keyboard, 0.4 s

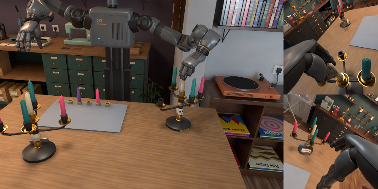R -534 302 1109, 11 98 -16, -18 -14 -97, 96, tips 17 -13 122, 29 106 123, 6 107 125, -18 107 121. L 227 405 1044, -17 98 14, 69 2 72, 9, tips 17 -31 124, 24 -57 125, 6 -57 124, -14 -43 56. Camera 1557, 2 44 90, 100 -3 0

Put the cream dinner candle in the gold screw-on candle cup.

L> f10 x9
